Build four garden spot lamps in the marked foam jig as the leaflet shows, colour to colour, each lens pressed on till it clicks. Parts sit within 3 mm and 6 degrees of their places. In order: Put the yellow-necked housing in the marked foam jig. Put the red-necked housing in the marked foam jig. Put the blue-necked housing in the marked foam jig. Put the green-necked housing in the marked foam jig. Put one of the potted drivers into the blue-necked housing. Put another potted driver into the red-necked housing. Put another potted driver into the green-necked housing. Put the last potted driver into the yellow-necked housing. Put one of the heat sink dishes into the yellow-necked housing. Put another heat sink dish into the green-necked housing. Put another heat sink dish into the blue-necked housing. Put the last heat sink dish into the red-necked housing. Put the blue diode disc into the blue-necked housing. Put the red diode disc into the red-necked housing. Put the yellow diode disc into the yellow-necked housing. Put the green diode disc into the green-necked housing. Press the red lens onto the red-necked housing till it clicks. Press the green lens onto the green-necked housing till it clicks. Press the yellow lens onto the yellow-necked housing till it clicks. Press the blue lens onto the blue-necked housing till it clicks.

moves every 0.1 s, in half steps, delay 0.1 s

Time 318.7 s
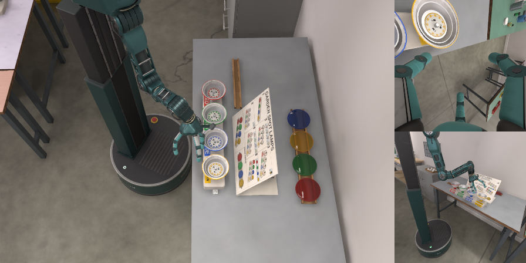C562 R480880426500578437439450439123t500430653i560535653m440535653e436854502

R498498500 B476502423
B477502425
B478502427
B479502431
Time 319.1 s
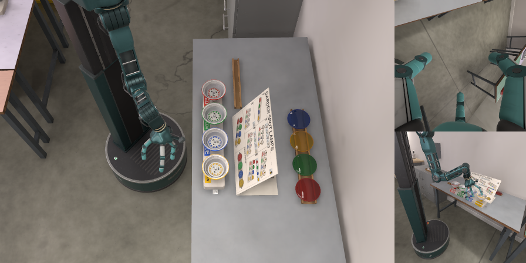C562 R444880417485578439426450455123t500430653i560535653m440535653e420854501

B481501438
B483501445
B485501453
B488501461
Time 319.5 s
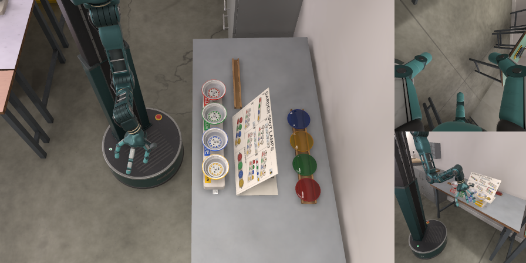C562 R415880417473578443418450470123t500430653i560535653m440535653e407854504

R503500500 B492501472
R504502499 B495501483
R506502498 B498500493
B505500499
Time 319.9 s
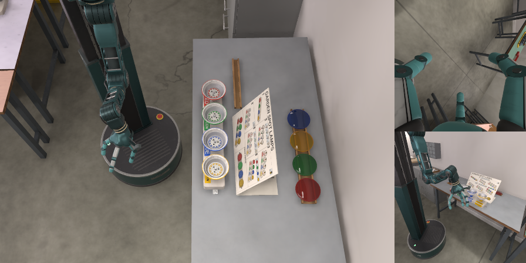C562 R401880419468577445416450478123t500430653i560535653m440535653e402854506

B514500500
B524500499
B533500498
B542500497
